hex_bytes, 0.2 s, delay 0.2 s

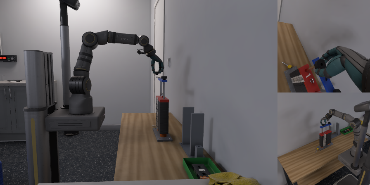R 116 37 1362, 0 100 -1, 90 1 44, 26, tips 13 21 104, 20 59 105, 5 59 105. Base. Camera 438, 0 13 99, 100 0 0

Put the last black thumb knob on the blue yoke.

7FA80A804800800800DD6800800800800800800800800800800800800
